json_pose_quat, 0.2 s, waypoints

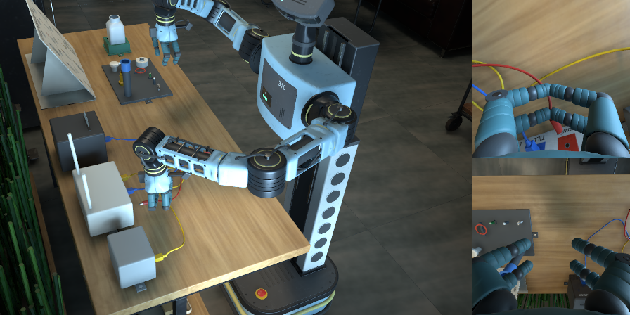R 336 -370 1040, 0 0 -100, 0 100 0, 54, tips 19 -35 118, 19 35 118, -19 35 118, -19 -36 118. L 517 110 869, -13 0 -99, 43 90 -5, 0, tips 19 3 108, 19 -6 110, -19 -7 107, -19 5 107. Base. Camera 815 1055 1863, -37 -68 -64, -90 43 7
{"right": {"position": [0.336, -0.370, 1.040], "rotation": [0.000, 0.000, -1.000, 0.000], "gripper": 0.054, "thumb": [0.019, -0.035, 0.118], "index": [0.019, 0.035, 0.118], "middle": [-0.019, 0.035, 0.118], "ring": [-0.019, -0.036, 0.118]}, "left": {"position": [0.517, 0.110, 0.869], "rotation": [0.062, -0.221, -0.973, 0.013], "gripper": 0.000, "thumb": [0.019, 0.003, 0.108], "index": [0.019, -0.006, 0.110], "middle": [-0.019, -0.007, 0.107], "ring": [-0.019, 0.005, 0.107]}, "base": [0.000, 0.000, 0.000]}

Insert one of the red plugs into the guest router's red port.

{"right": {"rotation": [-0.004, 0.001, -1.000, -0.001], "gripper": 0.053, "ring": [-0.019, -0.035, 0.118]}, "left": {"position": [0.531, 0.109, 0.868], "thumb": [0.019, -0.012, 0.093], "index": [0.019, 0.017, 0.082], "middle": [-0.019, 0.012, 0.086], "ring": [-0.019, -0.014, 0.086]}, "base": [0.000, -0.001, 0.000]}
